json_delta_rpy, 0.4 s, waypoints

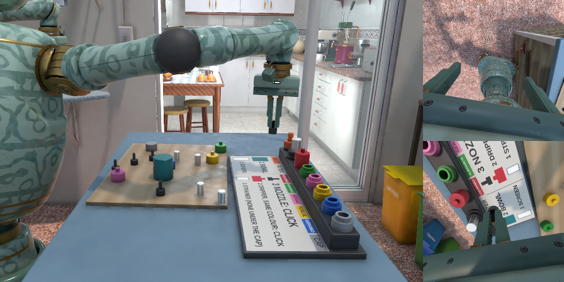R 269 -706 155, 1 1 -100, -14 99 1, 7. L 440 130 231, 0 0 -100, 0 -100 0, 110. Base. Camera -651 -842 384, 91 30 -30, 32 -95 1

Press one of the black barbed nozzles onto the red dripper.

{"right": {"position": {"x": -10.6, "y": -72.4, "z": -0.9}, "rotation": {"roll": -0.2, "pitch": 0.1, "yaw": -15.3}, "grip": 0.00}, "left": {"position": {"x": 0.3, "y": 0.0, "z": 0.0}}, "base": {"forward": -0.1, "left": -0.1, "turn_left": 0.0}}
